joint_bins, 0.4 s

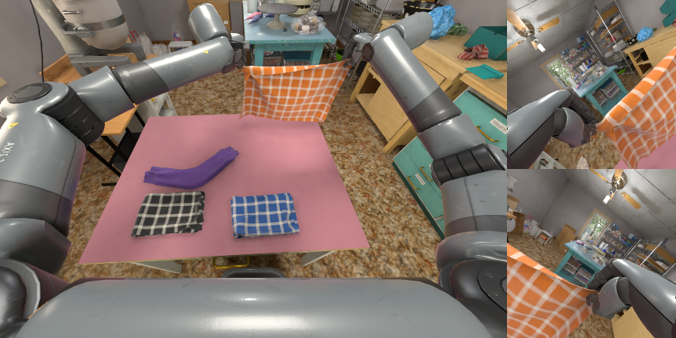R joints 54 54 -29 75 49 -51 24, 799 -342 414, 39 7 -92, 92 2 39, 0, tips 16 47 120, 24 56 124, 6 56 124, -13 50 121. L joints 82 44 -70 80 49 -49 55, 783 46 415, 31 -12 -94, -92 21 -33, 0, tips 16 -50 120, 24 -58 125, 6 -51 123, -13 -50 121. Torso joints 634. Base. Head 0 54. Camera 123 0 695, 58 0 -81, 0 -100 0

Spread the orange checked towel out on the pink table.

108 131 131 143 119 136 136 0 128 128 128 128 128 128 128 128 128 128 128 128 114 131 127 142 110 130 142 0 128 128 128 128 128 128 128 128 128 128 128 128 128 128 128 128 128 128
